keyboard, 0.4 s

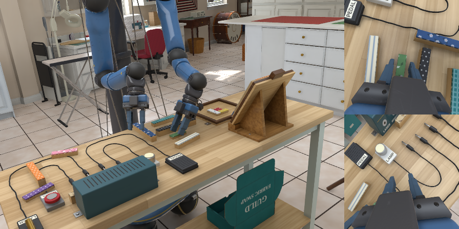R -178 490 1144, -5 87 -49, -100 0 9, 37. L -20 558 1235, -45 83 -33, -60 0 80, 41. Camera 585, -3 36 93, 100 8 0

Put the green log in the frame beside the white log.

L> a3 f3 s2 x40
